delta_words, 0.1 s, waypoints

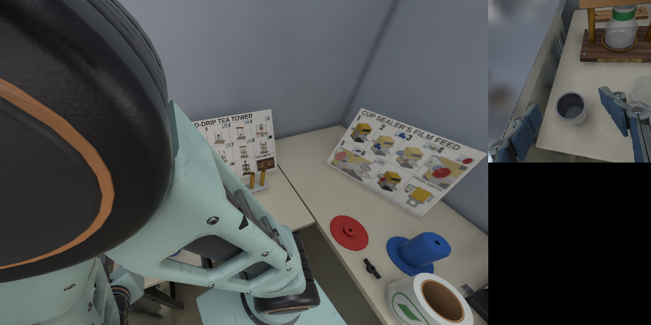R -335 538 147, -48 66 58, 76 -1 65, 86. Base. Camera 668, 0 71 70, 100 0 0

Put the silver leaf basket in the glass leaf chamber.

R down 15 near 2 tipnear 1 ccw 1 B500499500
